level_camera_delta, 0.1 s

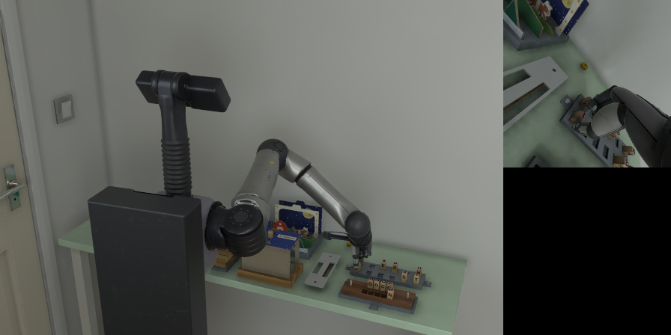R 302 881 1476, 0 100 0, 41 0 91, 11, tips 13 23 104, 13 56 106, 5 37 62, -8 34 55. Base. Camera 917, 0 36 93, 100 1 0

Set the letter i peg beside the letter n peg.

R500500500500500500495t500505500i500494500m500500500r500500500 B500500500
